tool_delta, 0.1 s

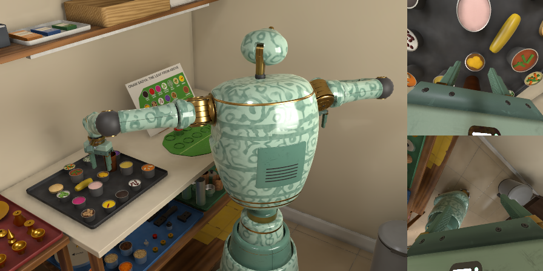R 503 902 1733, 0 100 0, 97 0 25, 110. L -463 923 1452, 1 100 -1, -95 1 32, 63. Base. Camera 994, -1 47 88, 100 3 0

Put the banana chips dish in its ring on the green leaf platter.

R500500500 L501500524 B500500500
